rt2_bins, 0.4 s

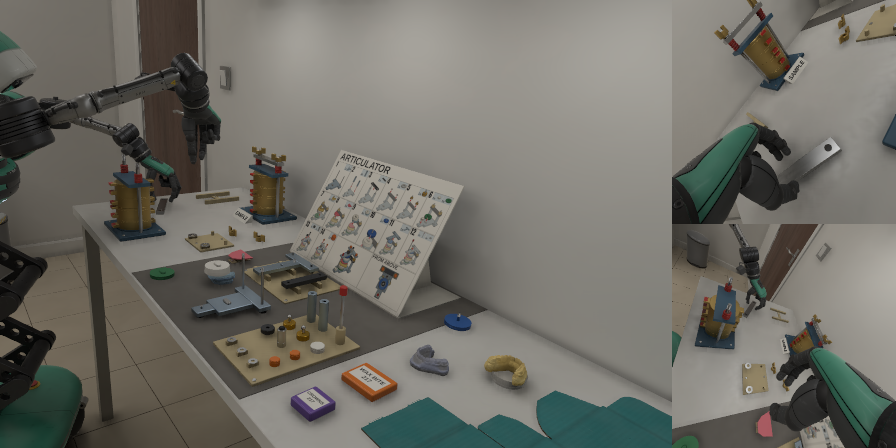R 605 -179 263, 0 1 -100, 20 98 1, 32, tips 15 23 125, 24 70 126, 6 70 125, -10 40 66, -22 39 59. L 483 283 33, -1 1 -100, -100 3 1, 38, tips 15 -20 124, 23 -73 126, 6 -73 126, -10 -40 66, -22 -39 59. Base. Camera 650 -1449 513, 22 93 -31, 98 -21 6

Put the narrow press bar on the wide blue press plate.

0 128 128 128 128 128 128 169 128 128 128 128 128 128 128 128 128 128 128 128 128 128 128 128 123 129 133 127 132 155 128 128 128 128 128 128 128 128 128 128 128 128 128 128 128 128 128 128
